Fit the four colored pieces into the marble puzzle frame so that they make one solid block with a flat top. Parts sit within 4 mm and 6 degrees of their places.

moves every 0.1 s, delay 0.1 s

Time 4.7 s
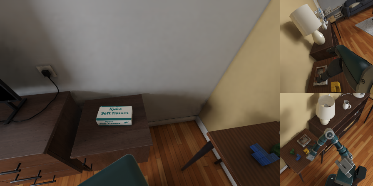C545 R627568243589545492488506401096t515488623i521606624m504606625r487607622l472604602e590498209 E558545

R498477501e500478501
R498477500e500479500
R499478500e501479500
R499477500e501478500
R498476501e501478500
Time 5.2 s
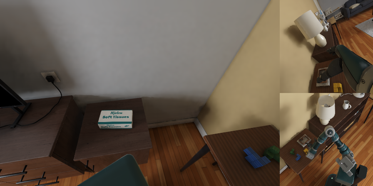C545 R627568243589545492488506401096t515488623i521606624m504606625r487607622l472604602e590499209 E558545

R498476501e500478500
R498478500e501479500
R499479500e501479501
R499479500e501479501
R498482501e502481502
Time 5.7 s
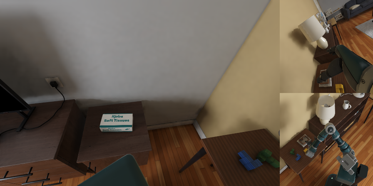C545 R627569243589545492488506401096t515488623i521606624m504606625r487607622l472604602e590498209 E558545

R498488501e502486503
hold
R499498500
hold
hold
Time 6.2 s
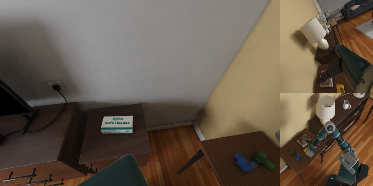C545 R627570243589545492488506401096t515488623i521606624m504606625r487607622l472604602e591500210 E558545

hold
E498500
E487500
E464501
E433502
E401503
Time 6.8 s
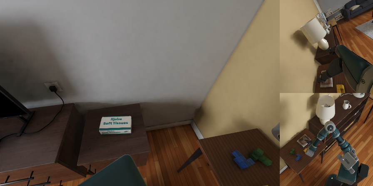C545 R626570252589545498495506400096t515488623i521606624m504606625r487607622l472604602e592500216 E554545

E372503
E350503
E335504
E329504
E331504
